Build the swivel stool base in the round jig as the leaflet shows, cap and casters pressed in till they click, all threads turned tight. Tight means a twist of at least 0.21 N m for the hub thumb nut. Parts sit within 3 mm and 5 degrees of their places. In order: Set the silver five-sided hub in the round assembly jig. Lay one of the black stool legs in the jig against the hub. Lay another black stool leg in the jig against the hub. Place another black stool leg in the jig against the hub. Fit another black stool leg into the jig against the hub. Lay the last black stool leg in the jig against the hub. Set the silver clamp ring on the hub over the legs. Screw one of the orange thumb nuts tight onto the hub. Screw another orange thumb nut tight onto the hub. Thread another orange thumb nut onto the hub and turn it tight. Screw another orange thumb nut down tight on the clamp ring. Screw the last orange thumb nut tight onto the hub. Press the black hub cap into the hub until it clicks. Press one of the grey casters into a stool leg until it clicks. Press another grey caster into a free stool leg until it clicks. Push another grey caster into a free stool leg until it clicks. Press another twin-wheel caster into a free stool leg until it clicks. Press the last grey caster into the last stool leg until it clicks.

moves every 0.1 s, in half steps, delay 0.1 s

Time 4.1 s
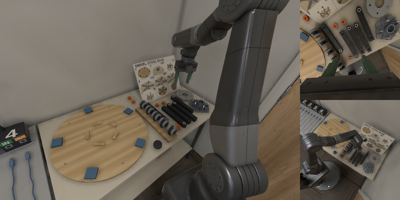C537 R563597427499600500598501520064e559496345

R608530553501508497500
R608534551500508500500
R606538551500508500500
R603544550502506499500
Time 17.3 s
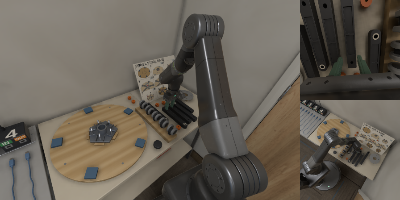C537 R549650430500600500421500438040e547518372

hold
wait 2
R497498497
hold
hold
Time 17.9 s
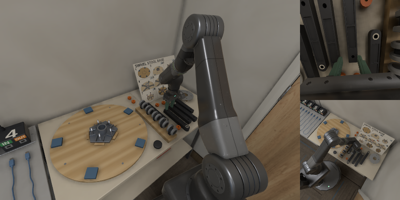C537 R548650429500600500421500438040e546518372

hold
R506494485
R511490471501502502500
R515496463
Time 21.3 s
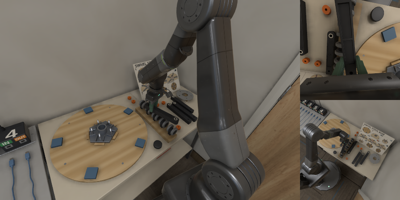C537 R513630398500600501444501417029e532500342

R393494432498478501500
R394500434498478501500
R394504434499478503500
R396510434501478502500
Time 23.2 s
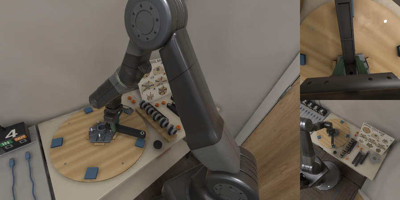C537 R469640371500600500473500404029e507508330

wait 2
R502500499
R502502499
R502506499
R504508499
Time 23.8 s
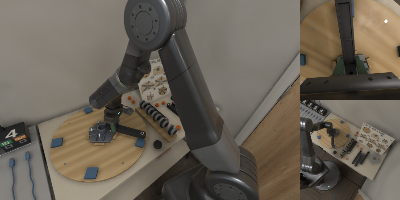C537 R469641371500600500473500404029e506508330

R504508499
R503508497
R501510497
R502510499
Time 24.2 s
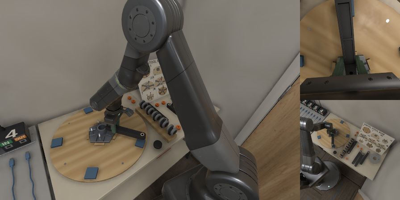C537 R469644371500600500473500404029e505510331

R502508499
R504508499
R504508499
R502508499
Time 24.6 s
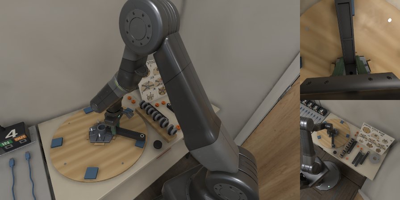C537 R469646371500600500473500404029e504511332

R502508499
R502510499
R504510499
R504508499
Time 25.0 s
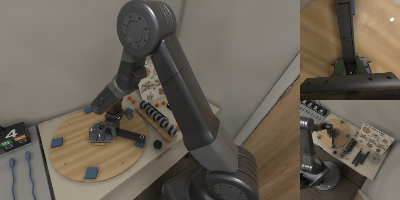C537 R469649371500600500473500404029e502513332

R502508499
R502508499
R502508499
R502510499
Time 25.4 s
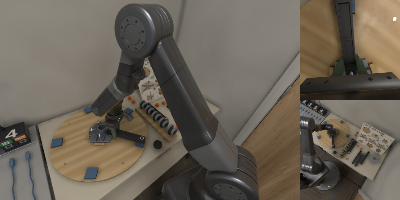C537 R469652371500600500473500404029e501514333

R502510499
R502508499
R504506499
hold
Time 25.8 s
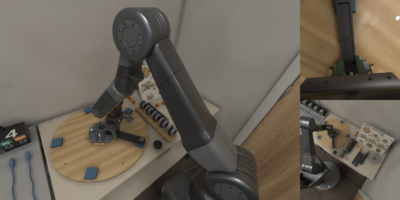C537 R469654371500600500473500404029e500516334

hold
R502498499
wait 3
R502498499500500500510
R502498499500500500508
hold
hold
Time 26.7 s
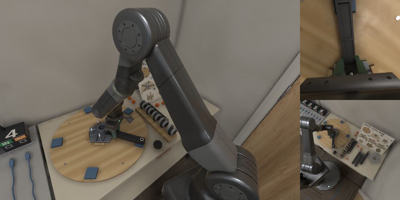C537 R469654371500600500473500404039e500516334

R502496499
R504482499
R503462497
R501436497
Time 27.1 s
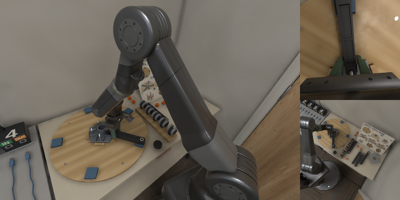C537 R469648371500600500473500404039e502513333

R502418499
R505414503
R511420509
R527430523
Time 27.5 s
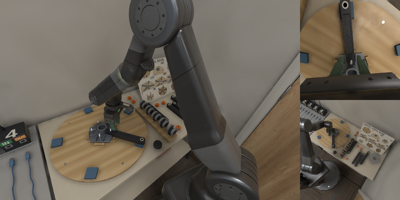C537 R471630372500600500473500404037e512504328

R548442537
R577456546
R599466549
R608478553
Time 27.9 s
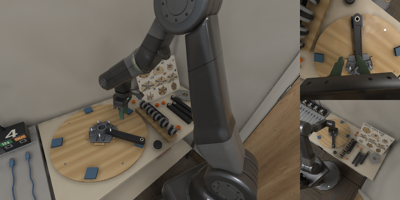C537 R488621383500600500473500404037e524498329

R606490558499504498500
R595500570499514498500
R579508585500524500500
R563516599502530499500
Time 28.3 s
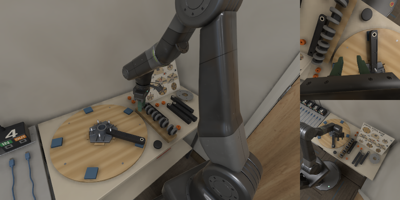C537 R505622397500600499463499407037e532498337

R548522606502534499500
R538530608502534499500
R535542604500534500500
R535556594502534499500
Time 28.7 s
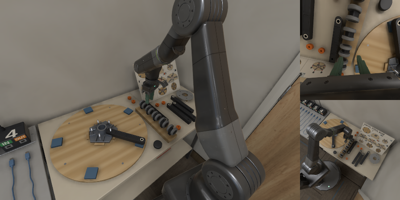C537 R514629420500600499441499419037e533507355

R537566578502532499500
R530574553502530499500
R521574531502524499500
R508560512502516499500
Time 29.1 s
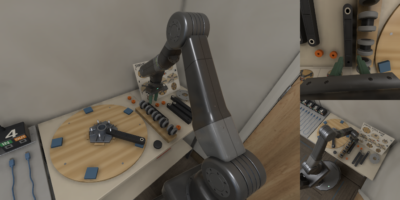C537 R521644433500600499425500434037e532520369

R503540501503508501500
R499518498
hold
R499498498500500500500
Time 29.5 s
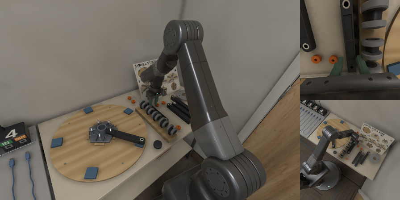C537 R521650434500600500422500437037e532523371

hold
R501502497
R501510497
R499520498500502500500
R499532498
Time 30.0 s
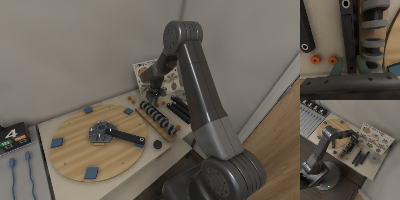C537 R521653434500600500422500438037e531525372

R499538498
R499532498
R499520498500500500478
R501508497
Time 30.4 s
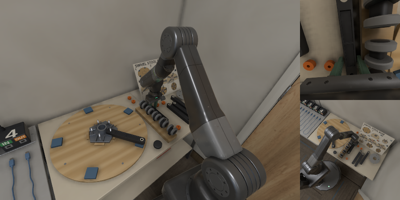C537 R521659434500600500422500438037e530529375

hold
hold
hold
hold
R499494498
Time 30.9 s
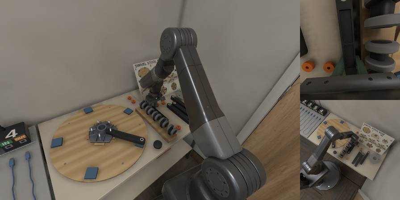C537 R521660434500600500422500438029e530529375

R499480498
R500460500
R502436499
R499418498
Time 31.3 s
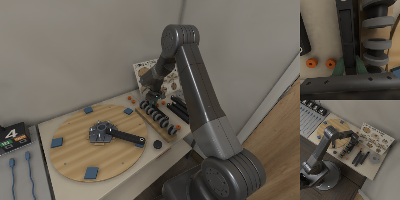C537 R521652434500600500422500438029e531524372

R493418492
R482430485
R456440470
R430448456
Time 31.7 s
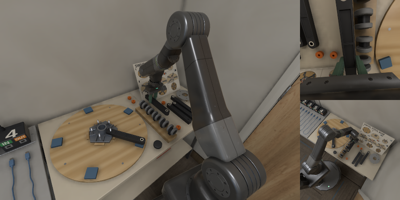C537 R516636430500600500422500438029e532515363

R414460444500496500500
R430476454499494503500
R467488477
hold
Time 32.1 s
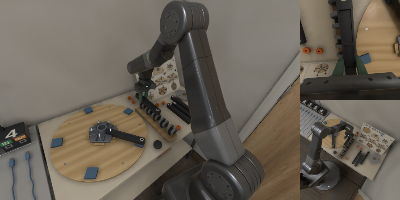C537 R502631422499600500423499436029e526511356

hold
R502500499
hold
R501498497
